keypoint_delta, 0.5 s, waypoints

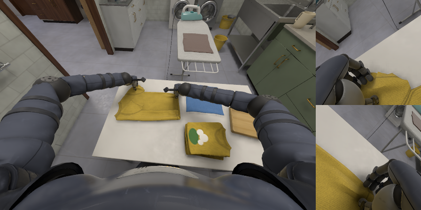R 133 615 484, 0 100 4, 0 -4 100, 23, tips 15 29 123, 21 67 125, 4 68 125, -12 65 122, -28 67 110. L -171 614 563, 0 100 4, -1 4 -100, 29, tips 15 -26 124, 21 -69 125, 4 -71 125, -13 -67 122, -28 -69 110. Base. Head 0 57. Camera 630, 0 84 54, 100 0 0

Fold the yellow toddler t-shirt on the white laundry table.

R500503499501499522501501476t502523493i499486496m500491498r500495500l500495500 L500503499500498528500500470t502478494i499515497m500509498r500506500l500506500 B500500500 E499500
